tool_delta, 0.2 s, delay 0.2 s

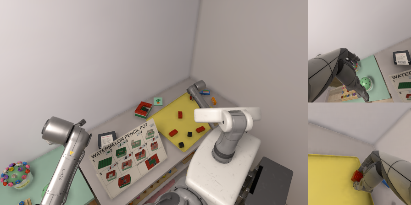R 319 1088 1243, 0 100 0, -5 0 100, 23, tips 14 23 134, 16 78 135, 7 47 80, -11 43 71. L -389 675 459, 0 100 0, 79 0 -62, 104, tips 9 10 133, 25 -112 135, 6 -113 135, -11 -113 131. Base. Camera 1913, -1 68 73, 100 1 0

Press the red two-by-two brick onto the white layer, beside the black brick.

R501500502500500500491t501506500i500493500m499500500r500500500 L500500500500500500500 B500500500
